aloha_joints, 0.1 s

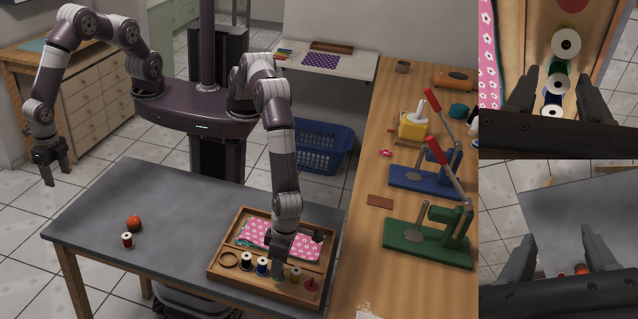R joints 12 32 23 90 1 35 -102, 470 -272 1024, -1 1 -100, -100 0 1, 60. L joints 32 53 27 63 0 37 -123, 469 443 921, 0 0 -100, 100 0 0, 50. Torso joints 830. Base. Camera 1215 573 1783, -78 -27 -57, -35 94 3
[0.560, 0.923, 0.476, 1.098, 0.006, 0.643, -2.140, 0.54, 0.207, 0.565, 0.393, 1.574, 0.010, 0.618, -1.785, 0.64, 0.830, 0.000, 0.000, 0.000]

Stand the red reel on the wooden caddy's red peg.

[0.523, 0.808, 0.487, 1.179, 0.005, 0.669, -2.102, 0.54, 0.208, 0.566, 0.393, 1.573, 0.011, 0.618, -1.786, 0.64, 0.830, 0.000, 0.000, 0.000]
